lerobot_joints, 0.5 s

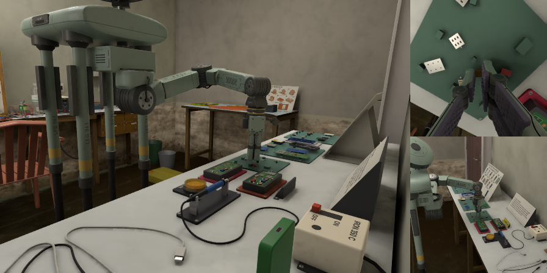R joints -88 106 90 117 76 83 -64, 605 213 30, 0 0 -100, 59 -80 0, 8. Torso joints 603. Base. Camera 999 -647 289, -57 80 -21, 81 58 3
{"j1.pos": -88.5, "j2.pos": 105.7, "j3.pos": 90.4, "j4.pos": 116.7, "j5.pos": 76.3, "j6.pos": 82.8, "j7.pos": -63.8, "grip.pos": 7, "t1.pos": 602.7, "forward.pos": 0.0, "left.pos": 0.0, "turn_left.pos": 0.0}

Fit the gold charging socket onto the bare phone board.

{"j1.pos": -88.7, "j2.pos": 105.2, "j3.pos": 91.5, "j4.pos": 119.1, "j5.pos": 77.5, "j6.pos": 81.5, "j7.pos": -66.2, "grip.pos": 5, "t1.pos": 602.7, "forward.pos": 0.0, "left.pos": 0.1, "turn_left.pos": 0.0}
